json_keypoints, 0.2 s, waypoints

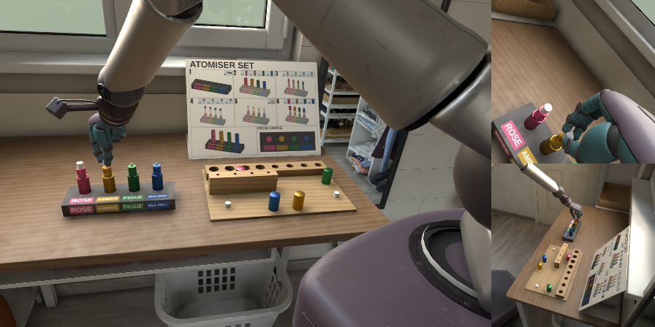R 687 269 114, 7 0 -100, 99 14 7, 3, tips 15 38 123, 24 56 125, 5 55 125, -10 43 56, -22 42 51. Camera -31 339 479, 76 -45 -47, -48 -87 7
{"arm": {"points": [677.8, 268.8, 234.1, 675.5, 267.1, 113.6, 698.0, 270.3, 115.3], "thumb": [15.0, 37.7, 123.5], "index": [24.1, 56.3, 124.7], "middle": [5.3, 54.7, 124.9], "ring": [-10.1, 43.3, 56.0], "little": [-21.7, 41.9, 50.9]}}

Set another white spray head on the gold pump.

{"arm": {"points": [670.1, 267.6, 225.6, 675.5, 266.5, 105.3, 695.1, 269.2, 107.8], "thumb": [16.8, 57.6, 115.0], "index": [21.6, 47.2, 121.2], "middle": [5.0, 43.5, 119.2], "ring": [-10.3, 42.6, 56.2], "little": [-21.2, 42.2, 51.0]}}
